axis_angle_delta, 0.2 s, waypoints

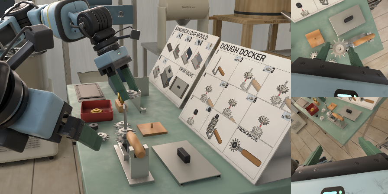R 466 -85 235, 26 71 -65, 92 -38 -5, 110. L 553 311 166, 43 -16 -89, -35 -94 0, 55. Camera 589 -498 434, 1 94 -33, 100 -1 -1

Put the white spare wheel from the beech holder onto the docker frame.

right position: 0.0 0.0 0.0
left position: -1.4 -2.4 -0.2; rotation: -0.02 0.00 -1.00 8.9; gripper: 4.6
